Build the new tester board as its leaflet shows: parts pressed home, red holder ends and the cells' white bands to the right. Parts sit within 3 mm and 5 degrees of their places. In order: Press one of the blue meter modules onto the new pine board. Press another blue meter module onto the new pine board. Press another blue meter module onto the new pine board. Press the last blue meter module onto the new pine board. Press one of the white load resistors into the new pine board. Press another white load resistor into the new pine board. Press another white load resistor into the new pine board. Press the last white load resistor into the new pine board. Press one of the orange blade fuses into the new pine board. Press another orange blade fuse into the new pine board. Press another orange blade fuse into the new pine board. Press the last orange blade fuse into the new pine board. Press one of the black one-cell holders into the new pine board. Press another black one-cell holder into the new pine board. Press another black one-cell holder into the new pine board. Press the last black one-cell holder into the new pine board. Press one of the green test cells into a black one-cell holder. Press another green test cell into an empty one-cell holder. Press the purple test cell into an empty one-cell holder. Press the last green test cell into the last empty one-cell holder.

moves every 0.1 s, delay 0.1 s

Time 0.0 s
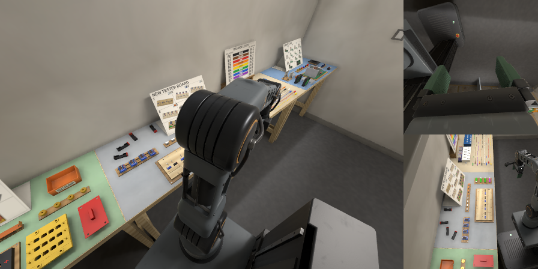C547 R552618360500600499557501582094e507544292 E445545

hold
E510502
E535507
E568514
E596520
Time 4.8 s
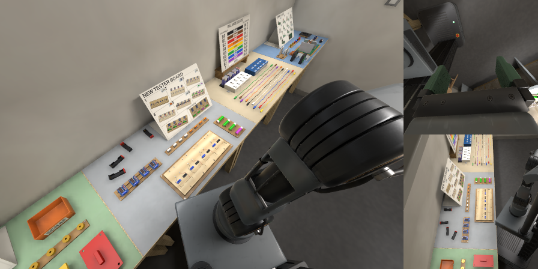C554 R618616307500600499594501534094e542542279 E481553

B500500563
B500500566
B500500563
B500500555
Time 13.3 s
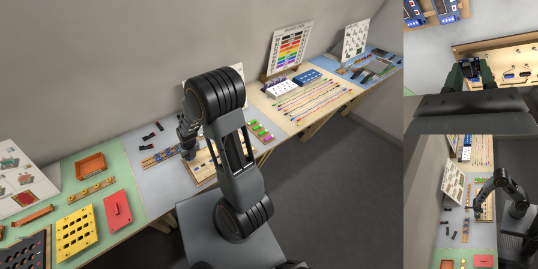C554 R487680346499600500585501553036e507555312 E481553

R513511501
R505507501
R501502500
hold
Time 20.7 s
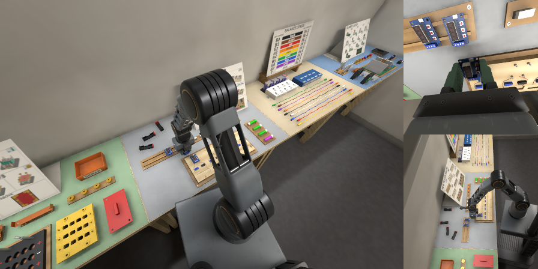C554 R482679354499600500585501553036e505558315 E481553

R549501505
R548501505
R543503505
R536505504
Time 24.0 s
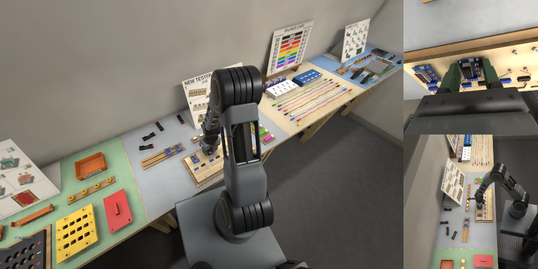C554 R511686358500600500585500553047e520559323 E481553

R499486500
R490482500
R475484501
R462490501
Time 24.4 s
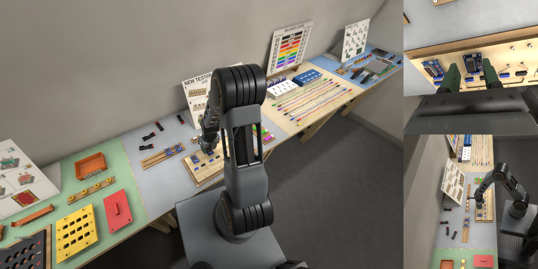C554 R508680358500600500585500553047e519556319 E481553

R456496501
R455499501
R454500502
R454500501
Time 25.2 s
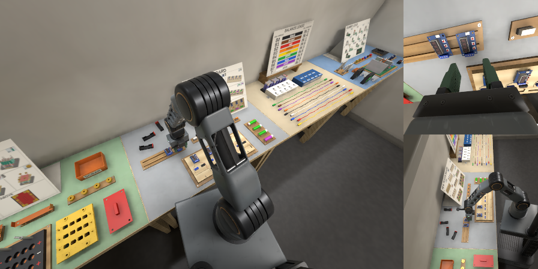C554 R470679358501600500585500553047e501560317 E481553

R463508501
R473512501
R486514501
R495511501
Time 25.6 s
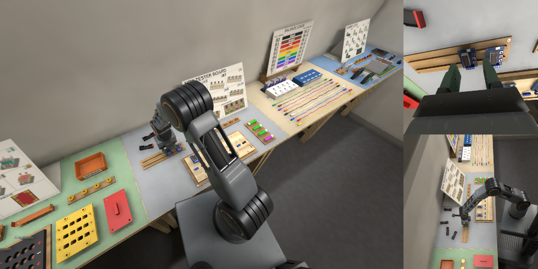C554 R456683359501600500585500553047e493567318 E481553

R499505500
hold
hold
hold
R500505500
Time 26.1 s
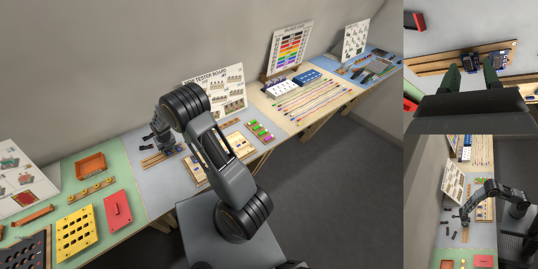C554 R455685359500600500585500553047e491569319 E481553

R500510500
R500511500
R500509500
R500506500
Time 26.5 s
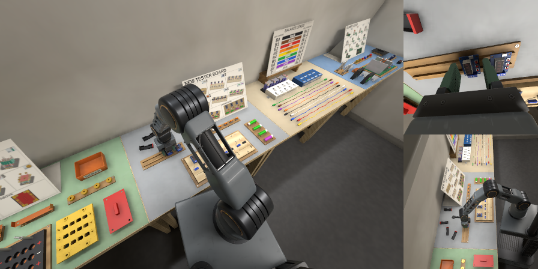C554 R455688359500600500585500553047e490571320 E481553

hold
R500501500
R500501500500501500460
R500501500500501500460
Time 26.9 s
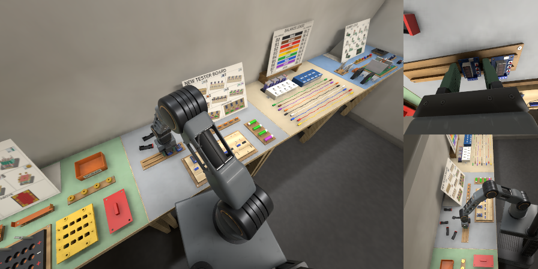C554 R455690359500600500585500553047e489572320 E481553

R501501500500500500460
R500501500500499501460
R500501500500500501490
R500501500500500500490
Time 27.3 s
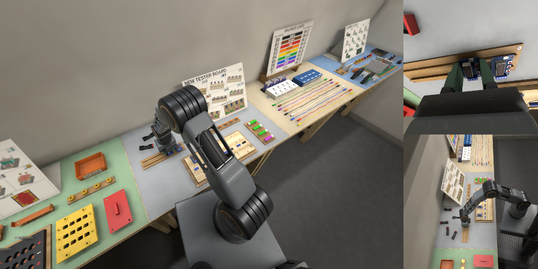C554 R455690359500600500585500553036e489572321 E481553

R500499500500500500490
R500491500
R503482500
R513477501
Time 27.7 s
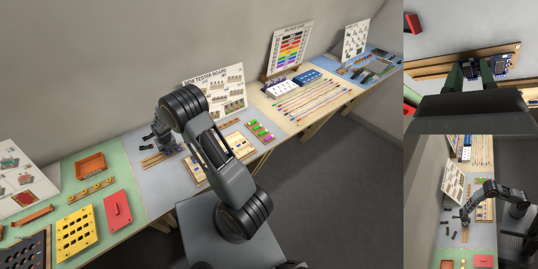C554 R455687359500600500585500553036e490571320 E481553

R526478503
R537485506
R543494507
R546499507
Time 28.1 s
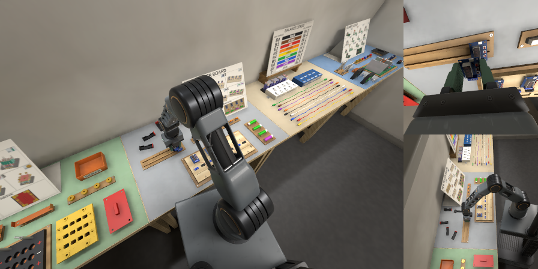C554 R467679361499600500585501553036e498563318 E481553

R547500506
R546500506
R546501506
R546500507
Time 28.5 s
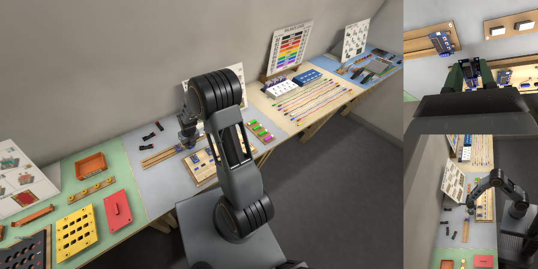C554 R487679363499600500585501553036e508560319 E481553

R547500506
R547500506
R546500507
R546500507
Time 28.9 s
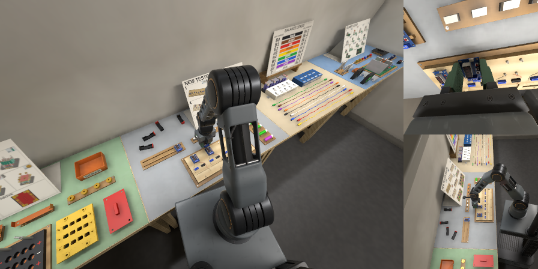C554 R507679366499600500585501553036e518558321 E481553

R546501506
R542503506
R535505505
R523508504
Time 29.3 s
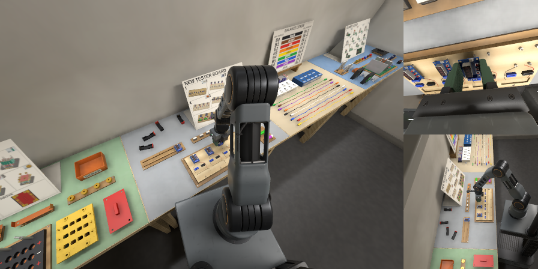C554 R526680369499600500585501553036e528558323 E481553

R513510502
R505507501
hold
hold
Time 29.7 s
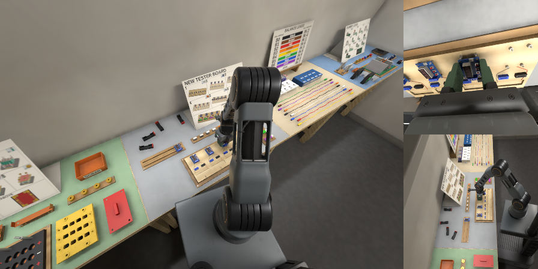C554 R531683370499600500585501553036e531560326 E481553

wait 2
R500502500
R499504500
R499505500
R500504500
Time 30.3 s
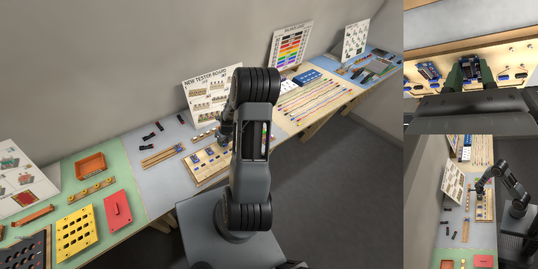C554 R531684370499600500585501553036e531561326 E481553

R500504500
R500505500
R500506500
R500508500
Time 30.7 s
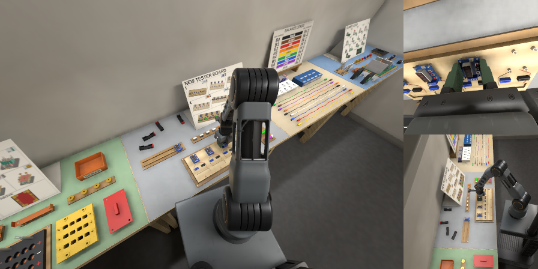C554 R531686370499600500585501553036e531562328 E481553

R500508500499499500500
hold
R500504500
R500502500
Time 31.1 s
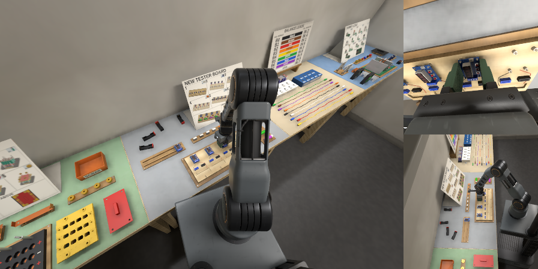C554 R531686370500600500585501553036e531562328 E481553

R500501500
hold
hold
R500501500500500500511
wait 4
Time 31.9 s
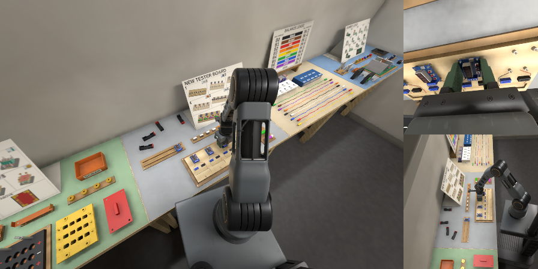C554 R531686370500600500585501553042e531562328 E481553

hold
R500495500
R499486500
R490482499
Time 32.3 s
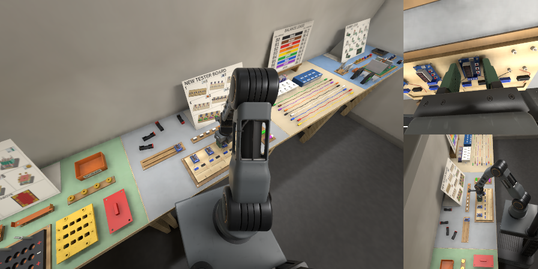C554 R531685370500600500585501553047e531562327 E481553

R475484498
R460490498
R451496497
R448499496
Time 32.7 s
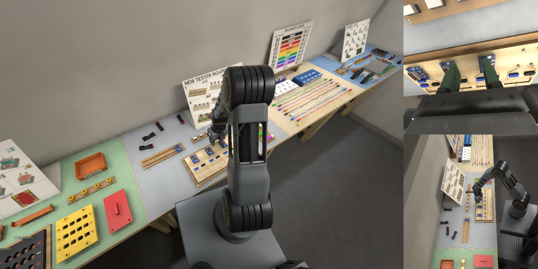C554 R518679369500600500585500553047e526558323 E481553

R447500496
R446500496
R446500496
R446500497
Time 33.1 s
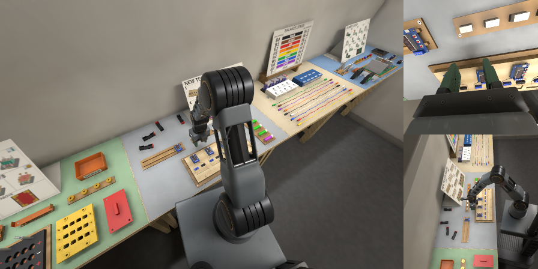C554 R495679367500600500585500553047e514559321 E481553

R446501497
R451504497
R460508497
R472512498
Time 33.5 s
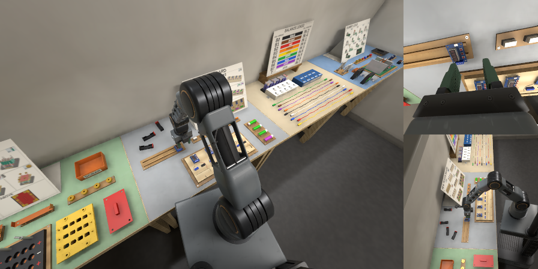C554 R474680365500600500585500553047e503562320 E481553

R485514499
R494511500
hold
hold
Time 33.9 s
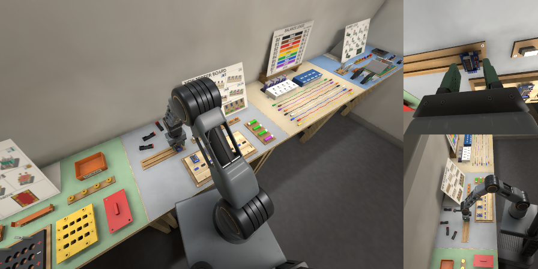C554 R468685365500600500585500553047e498567322 E481553

R500500500
hold
R500503500
R500508500
R500511500
